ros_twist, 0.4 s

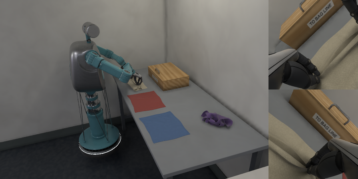R 465 -87 34, -8 0 -100, 100 1 -8, 0, tips 13 44 124, 21 51 126, 5 55 124. L 440 102 34, -8 0 -100, -100 -2 8, 0, tips 16 -45 124, 23 -57 125, 5 -54 123. Base. Camera -16 -2028 963, 20 87 -44, 96 -26 -8

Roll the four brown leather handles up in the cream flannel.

right_twist: {linear: {x: 0.005, y: 0.000, z: 0.001}, angular: {x: 0.00, y: 0.00, z: 0.00}}
right_gripper: {position: 0.000}
right_thumb: {thumb_x: -0.001, thumb_y: -0.016, thumb_z: 0.007}
right_index: {index_x: 0.002, index_y: 0.013, index_z: 0.005}
right_middle: {middle_x: 0.001, middle_y: 0.005, middle_z: 0.001}
left_twist: {linear: {x: 0.004, y: 0.000, z: -0.002}, angular: {x: 0.00, y: 0.00, z: 0.00}}
left_gripper: {position: 0.000}
left_thumb: {thumb_x: -0.002, thumb_y: 0.018, thumb_z: 0.008}
left_index: {index_x: 0.000, index_y: -0.011, index_z: 0.004}
left_middle: {middle_x: -0.002, middle_y: -0.008, middle_z: 0.004}
cmd_vel: {linear: {x: 0.000, y: 0.000}, angular: {z: 0.000}}
